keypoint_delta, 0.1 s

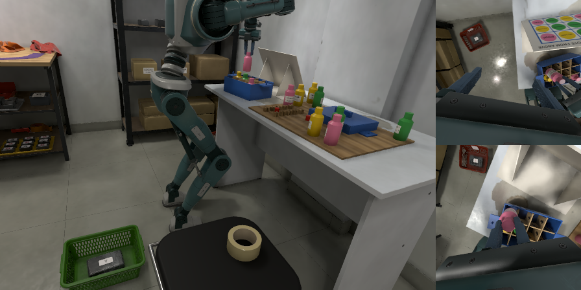R 186 155 1563, 8 98 20, 91 1 -42, 25. L 202 11 1810, 1 100 0, 9 0 -100, 110. Base. Camera 1119, 3 43 90, 100 -7 0

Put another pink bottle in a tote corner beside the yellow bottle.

R500524500508501497493500504 L500500500
